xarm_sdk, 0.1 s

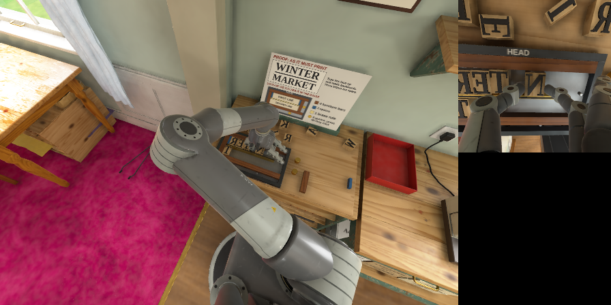R 510 209 51, 9 -6 -99, -1 -100 6, 37, tips 0 -31 176, 30 118 163, 0 29 178, -30 116 164. Base. Camera 2 180 878, 46 17 -87, 35 -94 0
arm.set_servo_cartesian([510.5, 209.0, 50.8, 176.8, -4.9, -0.6])
arm.set_gripper_position(204)
arm.move_thumb(0.0, -31.0, 176.1)
arm.move_index(30.3, 117.6, 163.3)
arm.move_middle(0.0, 28.9, 178.3)
arm.move_ring(-30.3, 116.3, 163.7)
base.move(0.0, 0.0, 0.0)

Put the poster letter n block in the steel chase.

arm.set_servo_cartesian([510.5, 209.3, 46.3, 176.8, -5.1, -0.6])
arm.set_gripper_position(121)
arm.move_thumb(0.0, -28.7, 175.4)
arm.move_index(30.3, 118.7, 162.3)
arm.move_middle(0.0, 26.9, 177.8)
arm.move_ring(-30.3, 115.9, 163.9)
